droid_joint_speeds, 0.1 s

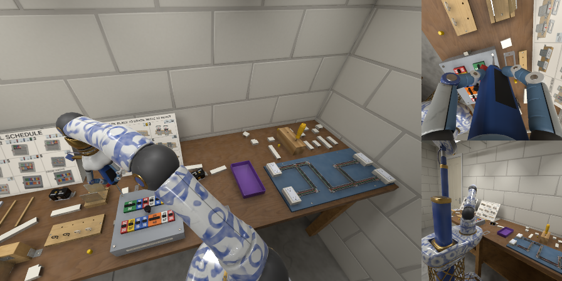R joints -42 48 5 50 -3 83 91, 482 420 1090, -2 -1 -100, 71 -71 -1, 35, tips 0 -21 144, 25 14 146, -26 9 145. Torso joints 593. Base. Camera 21 131 1624, 72 -18 -67, -25 -97 0

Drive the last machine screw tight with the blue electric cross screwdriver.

[-0.06, 0.04, -0.02, -0.05, -0.04, 0.03, 0.05, 0.85, 0.000, 0.000, 0.000, 0.000, 0.000, 0.000, 0.000, 0.000, 0.000, 0.000, 0.000, 0.000, 0.00]
